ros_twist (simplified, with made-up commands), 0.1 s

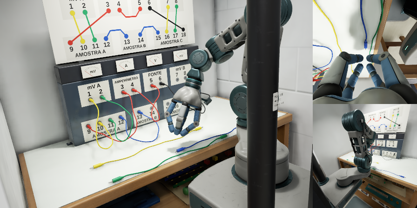R 363 55 84, 0 48 -88, -69 64 35, 19, tips 0 -19 157, 19 0 157, 0 19 158, -20 0 158. Base. Camera -341 549 441, 83 -49 -28, -53 -84 -10

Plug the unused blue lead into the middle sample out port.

twist: {linear: {x: -0.012, y: 0.001, z: -0.029}, angular: {x: 0.00, y: -0.02, z: 0.05}}
gripper: {position: 0.019}
thumb: {thumb_x: 0.000, thumb_y: 0.000, thumb_z: 0.000}
index: {index_x: 0.000, index_y: 0.000, index_z: 0.000}
middle: {middle_x: 0.000, middle_y: 0.000, middle_z: 0.000}
ring: {ring_x: 0.000, ring_y: 0.000, ring_z: 0.000}
cmd_vel: {linear: {x: 0.000, y: 0.000}, angular: {z: 0.00}}
